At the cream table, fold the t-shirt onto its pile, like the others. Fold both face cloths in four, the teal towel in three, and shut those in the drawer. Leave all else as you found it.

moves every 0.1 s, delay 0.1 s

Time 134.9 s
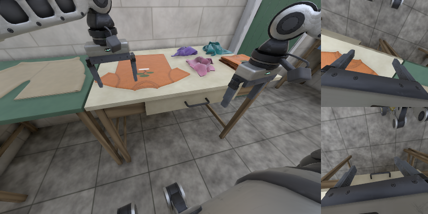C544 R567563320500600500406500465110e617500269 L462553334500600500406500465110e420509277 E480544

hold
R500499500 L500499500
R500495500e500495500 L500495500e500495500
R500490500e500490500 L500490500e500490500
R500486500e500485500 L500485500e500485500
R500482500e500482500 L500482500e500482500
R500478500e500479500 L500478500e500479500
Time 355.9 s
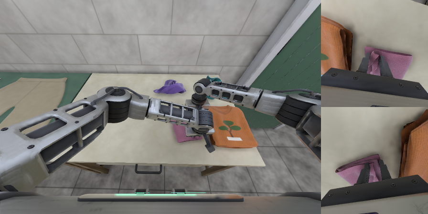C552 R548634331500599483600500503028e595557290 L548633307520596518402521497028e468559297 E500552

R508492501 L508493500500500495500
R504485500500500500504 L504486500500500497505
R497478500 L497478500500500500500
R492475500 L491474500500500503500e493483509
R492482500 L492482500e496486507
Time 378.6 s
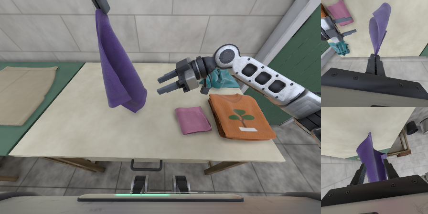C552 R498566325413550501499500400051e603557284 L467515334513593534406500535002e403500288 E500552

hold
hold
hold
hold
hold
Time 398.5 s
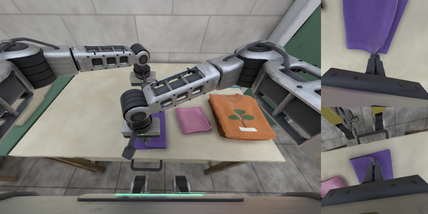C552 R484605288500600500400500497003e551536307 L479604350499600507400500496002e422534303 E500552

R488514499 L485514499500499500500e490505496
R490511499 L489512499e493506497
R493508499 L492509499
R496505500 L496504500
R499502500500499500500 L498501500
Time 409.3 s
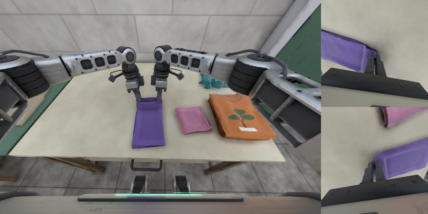C552 R498603342491598483505484401009e561539307 L473603341511598484495517598005e414537300 E500552

R501487486504499500500e515490500 L501487486504500500500
R501491489503499500500e510492500 L501491490502500500500
Re505496500 L500496494501500500500
R500499498
hold
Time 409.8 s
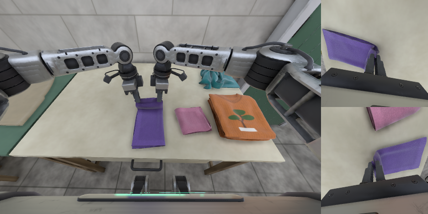C552 R498598337491599489506490401009e566536307 L473598335511599490495511599005e409535298 E500552

hold
R500494495501500500500 L501494496501500501500
R501488489503500500500 L501488490503500501500
R501483481505500501500 L502483482505500500500e488488494
R501483475505500501500 L502482475505500500500e487487493
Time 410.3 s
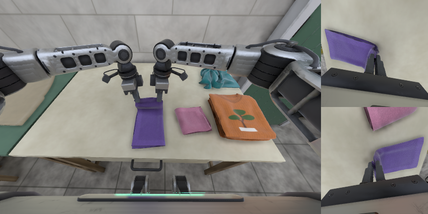C552 R498594333490599492505493400009e570533307 L473594332511599493494508600005e406532296 E500552

R501486470505500500500 L501485470505500501500e487491492
R502491467504500500500 L501491467504501501500e487493492
R502496466504500500500e512494497 L501497466504501500500
R501503466504500500500e506497498 L501503466504500500500
R501510468505500500500e504500499 L501510468504500500500e495500497
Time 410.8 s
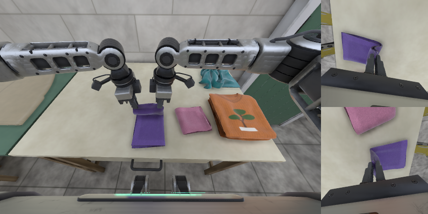C552 R499589316489599501505502400009e577530305 L474589315510599502495498600005e400528292 E500552

R501517469505500500500 L501516469505500500500
R501520472505500500500e501505501 L501519471505500500500e495515495
R501522473506500499500e496510501 L501522473505500499500e497518496
R501525475506500499500e494514501 L500525475505500500500
R501526478505500500500 L500526478505500500500
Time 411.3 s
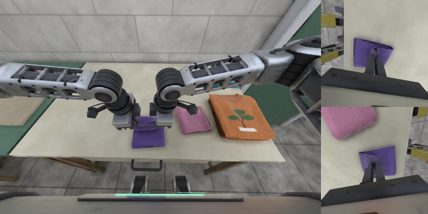C552 R500599300490599511505512401009e576535305 L475599300510599512495489599005e398535290 E500552

R501521484504499500500 L500522483504500500500
R501516489503499500500 L500516488503500500500
R501509494502500500500 L500509494
hold
hold
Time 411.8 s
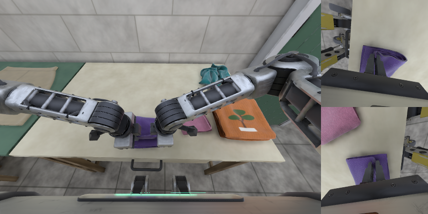C552 R500608294489598517505518402009e574539305 L475608293511598518495483598005e399541290 E500552

hold
R501501500 L499501497
R501502498500500499500 L499502493
R501502497 L499504490
R501502497 L498504491
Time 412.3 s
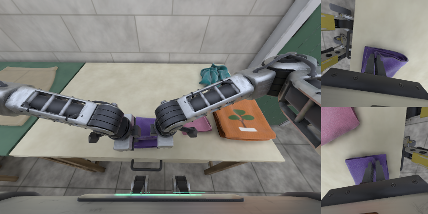C552 R500608293490598517505517402009e574540305 L475608291511598518495483598005e399542289 E500552

L498502494500501501500
hold
hold
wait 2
R502501499500500499510 L499501498500499500509
R502501497500500499521 L499501496500499500523
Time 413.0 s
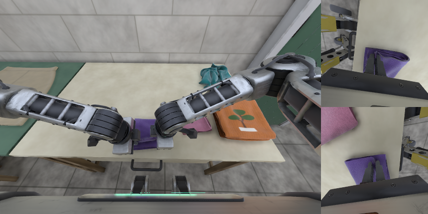C552 R500608293490598517505517402011e573540305 L475609289510598518495482598010e399543289 E500552

R501500493 L499499495
R500498490 L500498494500500500504
R500497488 L500497493
R500496486500500500504 L500497492
R500490486 L500498495499500500500
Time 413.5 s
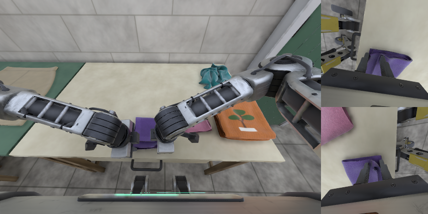C552 R501608288490598517505517402034e572541305 L474608286510598518495482598032e399543289 E500552

R501484490
R501488495
hold
R500499500
hold
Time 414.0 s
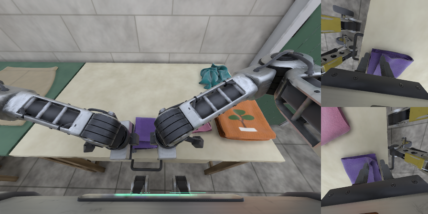C552 R501603284490598517505517402034e571539306 L474608285510598517495483598032e399543289 E500552

hold
R502495501498502500500 L501498503499500501500
R503489502496504499500 L501496506497501503497
R506483504494506499500 L502496508495502504500
R508480505493508499500 L503496509493502504500
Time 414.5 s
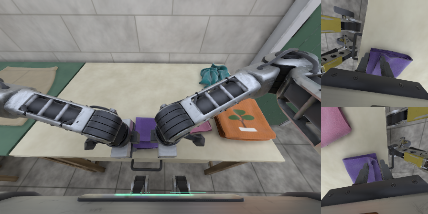C552 R502600285492599513502513401034e574536306 L475607287508599514496486599029e400541291 E500552

R511479507494508499500 L504497510495501504500
R513481509495508498500 L504500509497501503500
R515482511495507498500 L504501508497501503500
R516483513495507499500 L504501507497500502500
R517485514496507499500 L504501505498500502500
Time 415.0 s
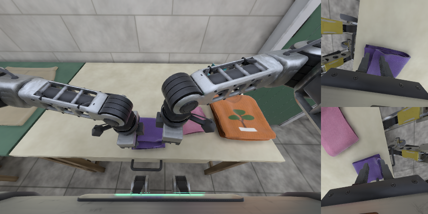C552 R509589290495600503487503401034e583531303 L477606291502600506499494600029e405539295 E500552

R516487514497507498500 L502502502
R516488514498508498500e515489493 L501503501499500501500e501501502
R517489515500508498500 L501504501e503500502
R518490515500508498500 L501503501e504498502
R518491515500508499500 L501503500e502499501
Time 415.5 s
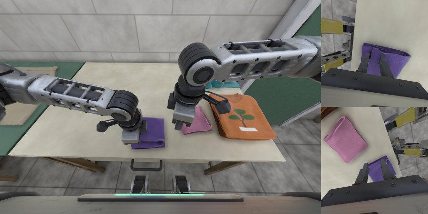C552 R518582297499600500473500404034e592525299 L478607293500600503499497600029e407539296 E500552

R515494513499506499500 L500504499e500504499
R511496510500504499500 L500503499500500500497e499504499
R506498505 L500501500501500500509e500501500
hold
R500500500 L500500500
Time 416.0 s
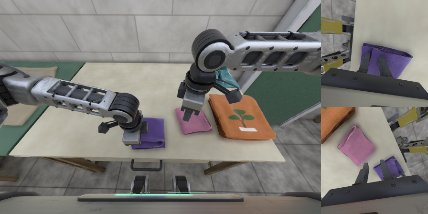C552 R524579303500600500465500406034e596525296 L478609292500600504499496600028e407540296 E500552

hold
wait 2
L500503500499501500500
L499505500
L499504500
L500502500
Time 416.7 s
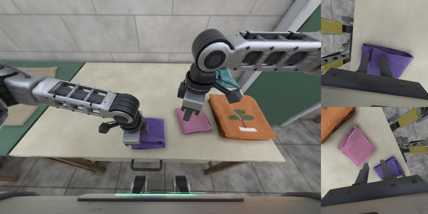C552 R524579303500600500465500406034e596525296 L478610292500600503500497600028e407541296 E500552

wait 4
L500501500
hold
hold
hold
L500502500
hold
L500501500
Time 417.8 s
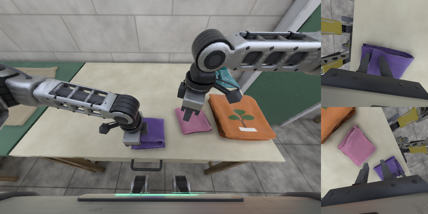C552 R524579303500600500466500406034e596525296 L478610292500600503500497600028e407541296 E500552

L500500501
L500501502500500500494
L500501503
L500501503499500500496
L500501503
L500501503500500500495
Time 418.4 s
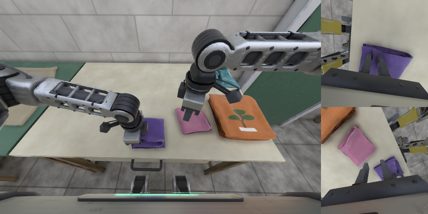C552 R524579303500600500466500406034e596525297 L478610293500600503500497600019e407541296 E500552

L500501504
L500501504500500500493
L500501504500500500493
L500501503
L500501503
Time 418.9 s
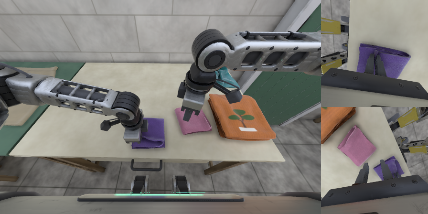C552 R524579303500600500466500406034e596525297 L478610295500600503500497600006e407541296 E500552

L500502502
hold
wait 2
L500499500
L499497499499500499500
L499496498
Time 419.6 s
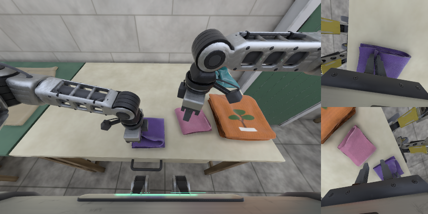C552 R524579303500600500465500406034e596525296 L478610295500600503500497600005e407540296 E500552

L499497497498499500500
L499498495
L499499494
L498500491500500500495
L498501491
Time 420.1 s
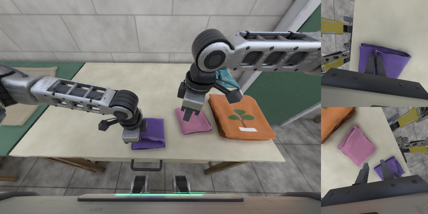C552 R524579303500600500466500406034e596525296 L477609293500600501499499600005e406540295 E500552

L498501492
L499501493
hold
hold
hold
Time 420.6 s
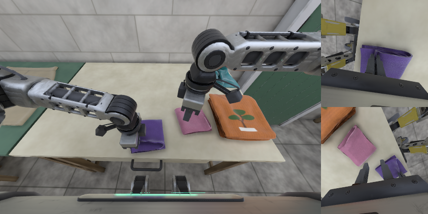C552 R524579303500600500465500406034e596525296 L477609289500600501499499600003e406541295 E500552

hold
L500499498499501500511
L499497496499501500525
L499497494
L500498492500500500504
L500499491
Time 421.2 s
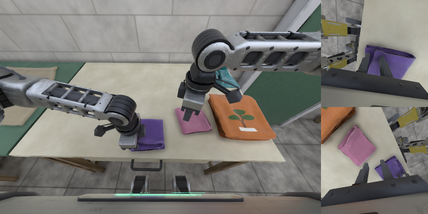C552 R524579303500600500466500406034e596525296 L476608287500600500499500600032e406541295 E500552

L500497491
L498489492
L496480496500499500504
L491471505500493500500
L484464513500487500500
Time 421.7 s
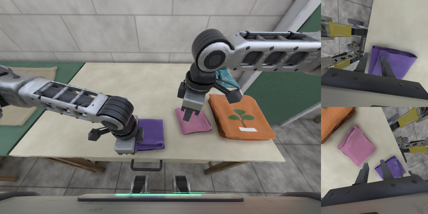C552 R524579303500600500466500406034e596525296 L475602284500600500498500600036e403537294 E500552

L477462519500484500500
L473464522500484500500
L469468525500484500500
L468472525499484500500
L472479521499487500500
